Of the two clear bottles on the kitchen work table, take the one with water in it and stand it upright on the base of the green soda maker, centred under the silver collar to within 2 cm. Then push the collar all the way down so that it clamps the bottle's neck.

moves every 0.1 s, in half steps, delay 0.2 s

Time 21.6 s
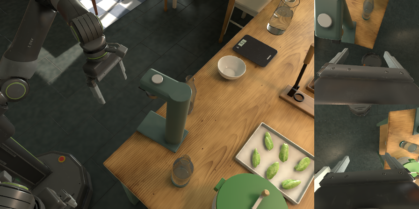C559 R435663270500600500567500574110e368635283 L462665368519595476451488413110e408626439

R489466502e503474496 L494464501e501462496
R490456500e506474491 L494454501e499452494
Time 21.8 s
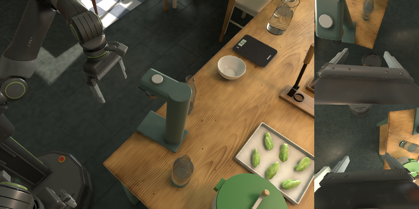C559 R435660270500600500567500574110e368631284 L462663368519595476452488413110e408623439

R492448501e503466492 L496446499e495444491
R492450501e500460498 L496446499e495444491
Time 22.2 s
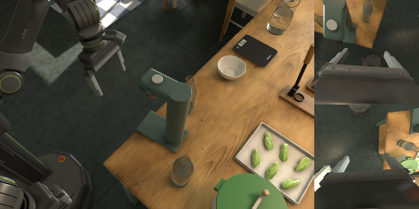C559 R435649270501600500567500574110e368622283 L462651367520595476452488413110e407612438

R492458501e502464498 L498456502e503456496
R492456501e502462498 L496454501e501452494
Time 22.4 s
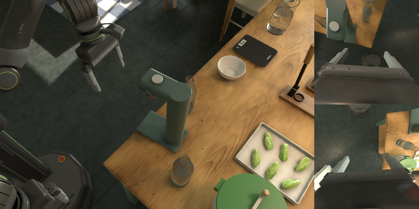C559 R435645270501600500567500574110e368620283 L462648367520595476452488413110e407609438

R492458501e502462498 L494456501e501454496
R490456500e502462498 L494454499e501454496
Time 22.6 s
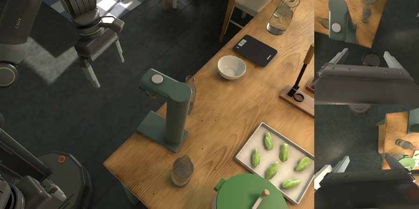C559 R435639270501600500567500574110e368612283 L462641368519595476452488413110e407602438

R490458500e502462498 L494454499e501454494
R492458501e502464498 L496456501e503454496
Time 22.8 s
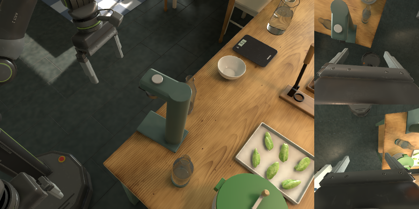C559 R435635270501600500567500574110e368610283 L462638368519595476452488413110e407599438

R492460501e502464498 L496458501e503456496
R491458503e502462498 L496456501e501454496
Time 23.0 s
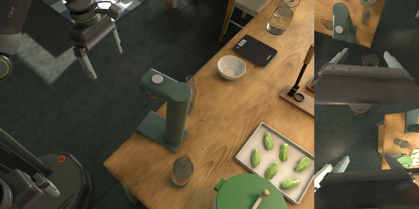C559 R435630270501600500567500574110e368605283 L462633367520595476452488413110e407594438

R491460503e502464498 L496458501e503456496
R490468500e502462500 L494466501e508464501
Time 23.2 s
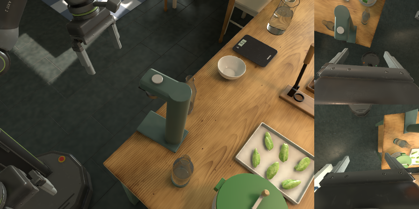C559 R435625270501600500567500574110e368600283 L462628367520595476452488413110e407589438

R490480500e502472502 L494478501e508476501
R489492502e502492500 L496490501
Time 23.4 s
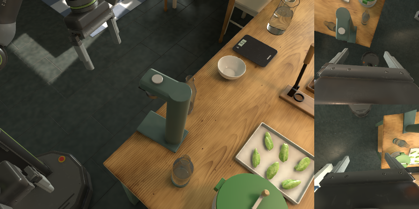C559 R435620270500600500567500574110e368592283 L462623367519595476452488413110e408583439

Re502506498 L496496501
hold
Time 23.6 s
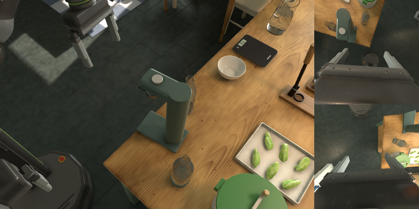C559 R435619270500600500567500574110e368591284 L462622368520595476452488413110e408582439

hold
hold
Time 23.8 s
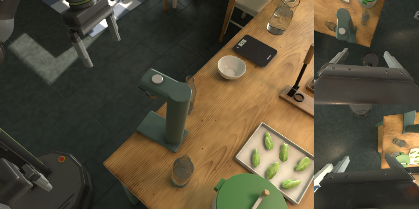C559 R436619270500600500567500574110e368591284 L462622368519595476452488413110e408582439

L506520491495500493500
L518548479491500484500
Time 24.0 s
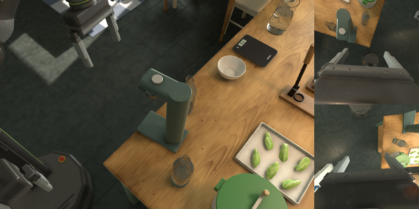C559 R436619270500600500567500574110e368591284 L462622367519595476452488413110e408582439

L525570472489502482500
L530582467487504480500
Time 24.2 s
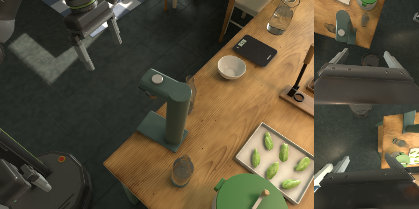C559 R435619269500600500567500574110e368590284 L464625366523594474451488414110e410584440

L532588459487506480500e572626507
L530588458489506480500e547594498
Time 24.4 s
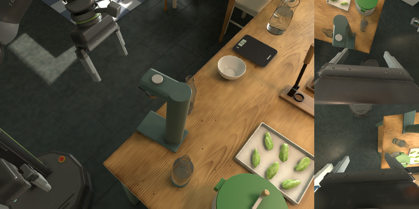C559 R435619270500600500567500574110e368591284 L468636361531590468449488415110e421602443

L525588460491506480500e544622491
L521586459489506482500
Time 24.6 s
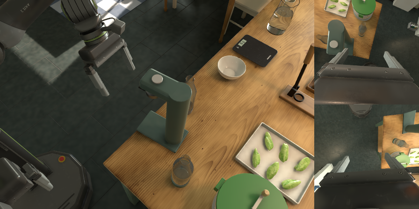C559 R436619270500600500567500574110e368591284 L473647356537586464446488417110e426613443

L525588462491504482500
L528590466491502484500
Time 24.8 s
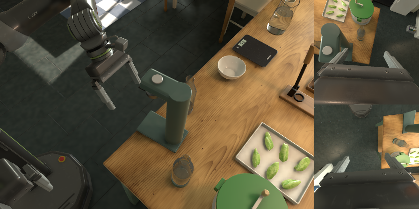C559 R436619270500600500567500574110e368591283 L475654352540582460443488418110e429620443

L528594470490500486500
L525594476492498486500
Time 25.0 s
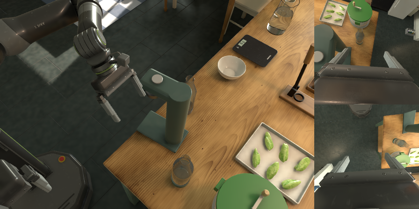C559 R435619269500600500567500574110e368591283 L478665348545578456441489420110e433637440

L522596478494498487500
L520596479496500487500
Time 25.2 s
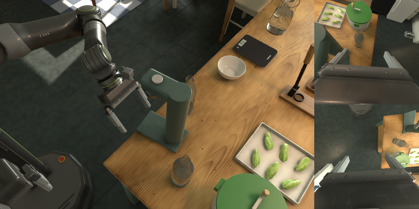C559 R436619270500600500567500574110e368591283 L483678344550573453441489420110e433661435

L520596481498500489500
L521596483498500489500
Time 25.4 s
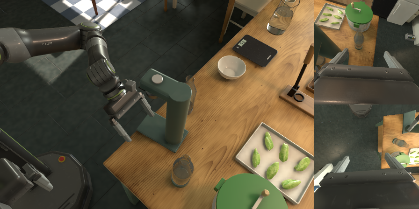C559 R436619270500600500567500574110e368591283 L485690341553570452441490420110e429675431

L523598484498500489500
L527598486498502489500
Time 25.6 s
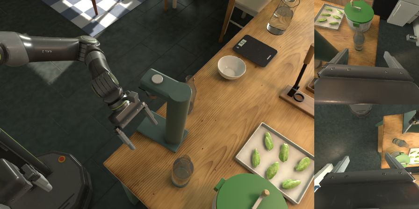C559 R436619270500600500567500574110e368591283 L487698340555568452440491420110e426682429

L530596489500502490500
L532592489500502490500
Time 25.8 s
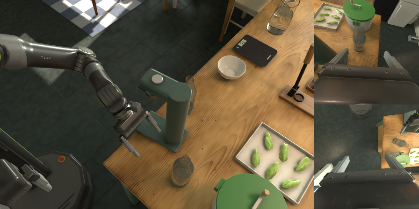C559 R436619270500600500567500574110e368591283 L490709338557566451440493421110e420692424

L534584492498502489500
L537576496498500489500
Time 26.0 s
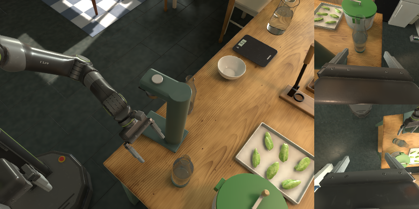C559 R436619270500600500567500574110e368591283 L495723336560563450438496421110e414702417

L536564500500498490500
L532552504499498492500
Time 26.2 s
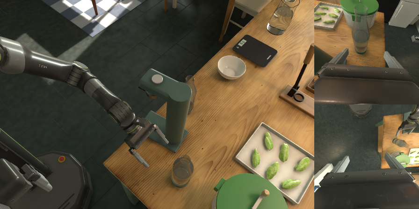C559 R436619270500600500567500574110e368591283 L498730336561561450438497422110e412704415

L527538507499498496500
L521528508499496496500
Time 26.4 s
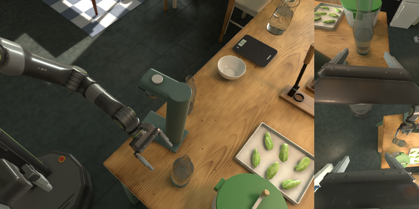C559 R436619270500600500567500574110e368591283 L503738336563559450438499421110e411706411

L510512504
hold
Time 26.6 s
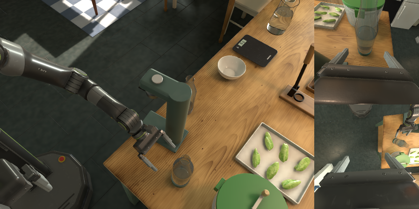C559 R436619270500600500567500574110e368591283 L506742337565558450439500421110e411707409

L498496500500500500500
hold
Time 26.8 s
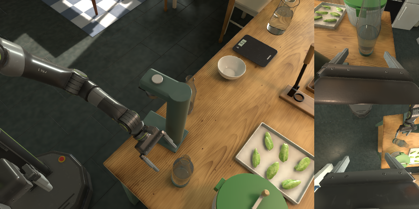C559 R436619270500600500567500574110e368591283 L507743337566557451440500420110e411707408

hold
L496496501
hold
L508502491
L527510476
